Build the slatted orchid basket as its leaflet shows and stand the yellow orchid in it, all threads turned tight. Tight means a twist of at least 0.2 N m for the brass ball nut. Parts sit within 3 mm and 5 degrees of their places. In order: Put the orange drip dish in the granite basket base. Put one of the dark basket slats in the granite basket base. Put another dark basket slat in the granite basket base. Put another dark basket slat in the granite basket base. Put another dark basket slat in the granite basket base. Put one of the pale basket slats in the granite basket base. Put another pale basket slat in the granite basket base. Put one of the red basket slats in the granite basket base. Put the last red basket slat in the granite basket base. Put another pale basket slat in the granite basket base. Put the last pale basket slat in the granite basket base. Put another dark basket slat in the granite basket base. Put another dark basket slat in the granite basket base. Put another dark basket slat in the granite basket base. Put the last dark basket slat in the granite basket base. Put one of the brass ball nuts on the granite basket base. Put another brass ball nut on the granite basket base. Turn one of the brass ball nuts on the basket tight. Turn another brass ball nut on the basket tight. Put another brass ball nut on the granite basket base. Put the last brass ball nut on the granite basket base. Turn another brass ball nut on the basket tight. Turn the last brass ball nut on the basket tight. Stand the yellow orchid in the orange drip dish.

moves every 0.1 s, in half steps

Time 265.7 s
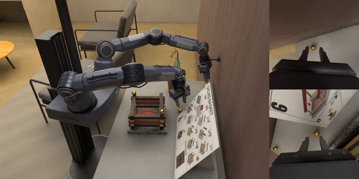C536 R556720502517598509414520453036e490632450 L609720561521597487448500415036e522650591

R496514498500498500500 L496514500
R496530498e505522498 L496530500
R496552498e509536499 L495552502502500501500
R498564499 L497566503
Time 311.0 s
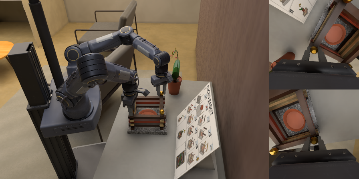C536 R484703467500600500472500404025e458599410 L526703505500600501406500465025e478636567

L493502495498536501500
L493500495498570501500
L493500495500596500500e501510502
L492502496500612500500e502514503
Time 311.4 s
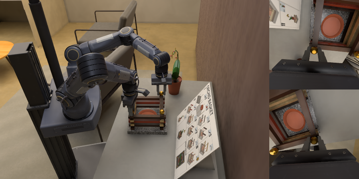C536 R484703467500600500472500404024e458599410 L526703505501600501401501515025e479637567

L493502498498622501500e504514502
L493502498498620501500
L494502499500608500500e503512500
L496502501500590500500
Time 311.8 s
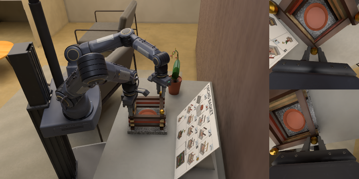C536 R484703467500600500472500404024e458599410 L526703504501600500441500581026e479639567

L498502501500560500500
L498502501500532500500
L497502500500512500500
hold
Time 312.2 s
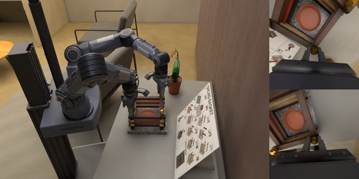C536 R484703467500600500472500404024e458599410 L526703504500600500459500591025e479640567

hold
R498502501500500500500
hold
hold
hold
R498502501500500500512 L498502501500502500512
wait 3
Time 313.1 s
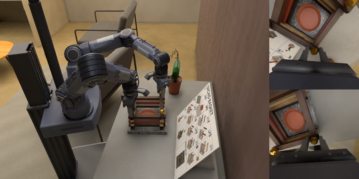C536 R484703467500600500471500404036e458599410 L526703504500600500459500591036e479640567

L498500501
hold
R497500502 L498496501
R497498502 L498484501
R495494504500498500500 L497464502
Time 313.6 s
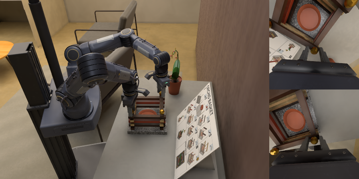C536 R484703467500600500471500404036e458599410 L526702504500600500459500591037e479639567

R497490502 L494438502500498500500
R497486502 L488412504497492502500
R498482501 L476392509493476508500e487450506
R498478501 L457390516493464513540e480452520
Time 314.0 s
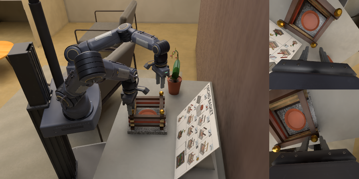C536 R484700467500600500472500404036e456597410 L523684505498600498452501588037e477630568

R498472501 L433398525491460515540e473452544
R496472501 L414414532490460513540e463452567
R497472500 L400432541490458513540e455456581
R499476496 L391448542490458513540e443462593
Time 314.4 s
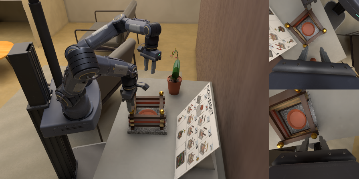C536 R484693467500600500472500404036e450593410 L507664511490599489428501570048e469620581

R501478492 L385462545487458513540
R500484487 L382472544486460511540
R502488483 L382480547485460510534
R503492478 L381482550485460510500e392472595
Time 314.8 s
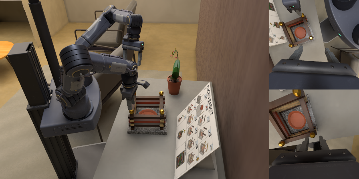C536 R484689464500600500472500404036e445590410 L483657520489596476411501545086e451612602

R505496473 L387482551485460510500e378478588
R507500469 L394484556483460508500e366490582
R504504463 L402484567484460505500e363516585
R505506461 L425484579485462504500e368542578
